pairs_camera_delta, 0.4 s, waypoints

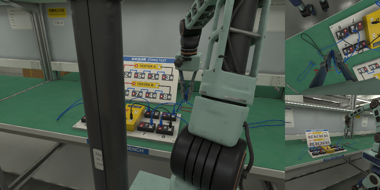R 194 -2 814, 6 89 45, -91 -14 39, 12. Base. Camera 1357, -1 -93 -37

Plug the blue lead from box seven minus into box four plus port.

position x=-48 y=-23 z=+75 rotation rx=+19.4 ry=+16.2 rz=-5.6 grip=-12 | base forward=+0 left=+0 turn_left=+0.0
